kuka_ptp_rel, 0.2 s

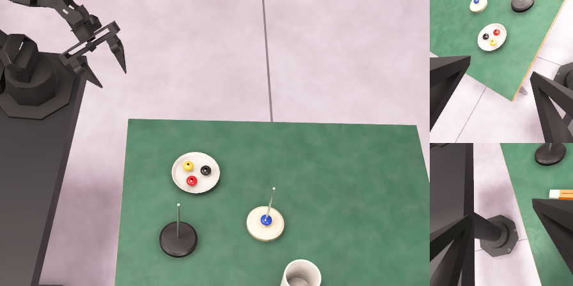R joints 22 3 111 56 65 88, 358 -181 185, -12 77 -63, 99 5 -13, 66. L joints 5 -46 142 34 46 92, 304 366 223, 58 -45 -67, -81 -34 -47, 66. Camera 555 -598 1395, 0 56 -83, 100 7 5

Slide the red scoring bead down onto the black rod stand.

R: PTP_REL {A1 0.00, A2 0.00, A3 0.00, A4 -0.08, A5 0.00, A6 0.00}
L: PTP_REL {A1 0.78, A2 4.37, A3 -1.07, A4 1.63, A5 -1.12, A6 -0.36}
L: GRIP(59.6)
